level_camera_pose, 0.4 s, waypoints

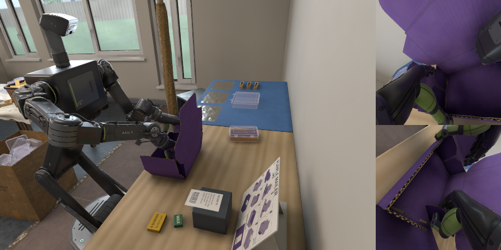R -81 618 807, 30 88 -35, 47 18 86, 0, tips 23 37 106, 19 52 106, 6 46 60, -10 43 56, -22 42 51. L -96 577 996, 21 98 2, -97 21 -7, 96, tips 15 22 118, 21 -114 119, 4 -115 121, -12 -115 116, -28 -113 96. Base. Camera 658, -3 46 89, 100 8 0
R480655452530588465547518586000t500500500i500500500m500500500r500500500l500500500 L476644499521598502403521493096t500500500i500500500m500500500r500500500l500500500 B500500500

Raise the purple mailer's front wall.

R479659451529589464547519586000t498521488i504484489m500499502l500499500 L477645499518598502402518493096t501497501
